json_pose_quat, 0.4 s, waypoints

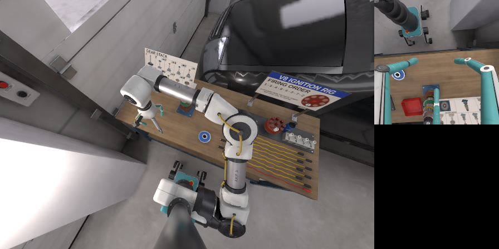R 344 273 279, 0 0 -100, 59 81 0, 107, tips 0 -61 200, 51 29 200, -51 29 200. Camera 167 19 925, 34 13 -93, 35 -94 0
{"arm": {"position": [0.344, 0.273, 0.279], "rotation": [0.002, -0.308, -0.951, 0.000], "gripper": 0.107, "thumb": [0.000, -0.061, 0.200], "index": [0.051, 0.029, 0.200], "middle": [-0.051, 0.029, 0.200]}}

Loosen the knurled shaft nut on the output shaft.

{"arm": {"position": [0.498, 0.232, 0.288], "rotation": [0.001, -0.539, -0.843, 0.001], "gripper": 0.113, "thumb": [0.000, -0.064, 0.199], "index": [0.055, 0.031, 0.200], "middle": [-0.055, 0.032, 0.200]}}
